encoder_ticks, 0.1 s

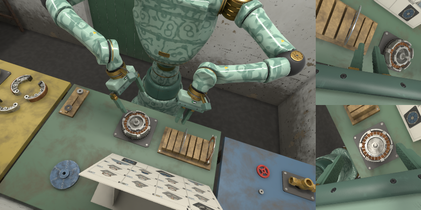R joints 95 32 -97 100 -105 64 -26, 496 -34 191, 12 46 -88, 97 -25 0, 110. L joints 86 50 -97 120 72 -75 -65, 493 168 143, 47 -16 -87, 17 -95 27, 19. Torso joints 358. Base. Camera 884 122 807, -54 -8 -84, -29 95 10
3132,2415,943,3187,854,2773,1748,110,3032,2612,941,3409,2872,1190,1303,19,358,0,0,2048

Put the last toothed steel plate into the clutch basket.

3132,2415,943,3187,855,2773,1748,110,3117,2578,915,3298,3112,1097,1076,19,358,0,0,2048
